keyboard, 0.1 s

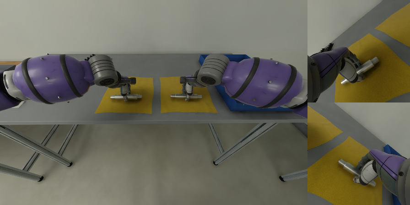R 157 359 396, 0 100 0, -1 0 100, 27, tips 15 27 124, 21 68 125, 3 68 125, -13 68 122. L -130 361 394, 0 100 0, 0 0 -100, 27, tips 15 -25 125, 21 -67 125, 4 -68 125, -13 -67 123. Base. Head 0 46. Camera 1239, 0 72 70, 100 0 0

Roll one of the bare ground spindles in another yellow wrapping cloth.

R> z10 L> z9
